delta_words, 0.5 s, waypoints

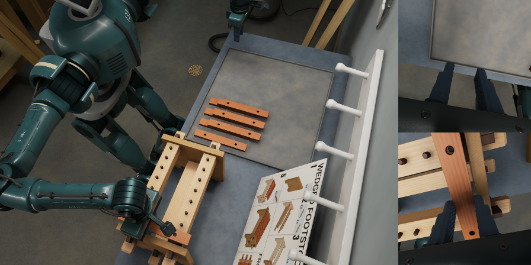R -182 818 219, -1 100 0, -36 -1 -93, 27. L 92 866 948, 0 100 1, -39 1 -92, 30. Base. Camera 1863, -6 86 51, 100 7 0

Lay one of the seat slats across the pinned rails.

R right 1 down 15 tipaway 0 close 26 B500500500
